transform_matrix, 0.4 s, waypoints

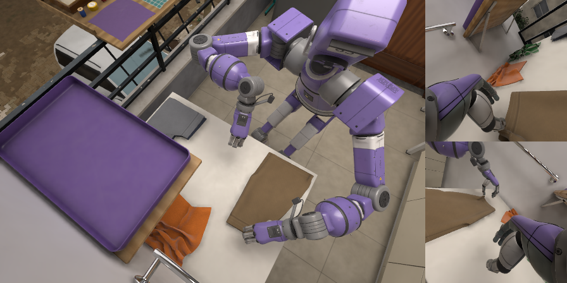R 414 -32 941, 4 -7 -100, 79 61 -1, 40, tips 15 19 124, 21 74 125, 4 75 126, -13 75 121. L 593 263 873, 24 -16 -96, -85 44 -29, 40, tips 15 -19 124, 21 -74 125, 4 -74 125, -12 -75 121. Base. Camera 716 198 1739, -24 -32 -92, -79 62 -1
right matrix: -0.611 0.790 0.045 0.414 0.787 0.613 -0.072 -0.032 -0.085 -0.009 -0.996 0.941; gripper: 0.040; thumb: 0.015 0.019 0.124; index: 0.021 0.074 0.125; middle: 0.004 0.075 0.126; ring: -0.013 0.075 0.121
left matrix: -0.467 -0.850 0.243 0.593 -0.884 0.441 -0.158 0.263 0.028 -0.288 -0.957 0.873; gripper: 0.040; thumb: 0.015 -0.019 0.124; index: 0.021 -0.074 0.125; middle: 0.004 -0.074 0.125; ring: -0.012 -0.075 0.121
base: 0.000 0.000 0.000

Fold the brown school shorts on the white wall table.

right matrix: -0.611 0.790 0.045 0.414 0.787 0.613 -0.072 -0.033 -0.084 -0.009 -0.996 0.941; middle: 0.004 0.075 0.125
left matrix: -0.036 -0.993 0.114 0.599 -0.999 0.036 -0.001 0.247 -0.003 -0.114 -0.993 0.863; index: 0.021 -0.075 0.125; middle: 0.004 -0.075 0.126; ring: -0.013 -0.075 0.122
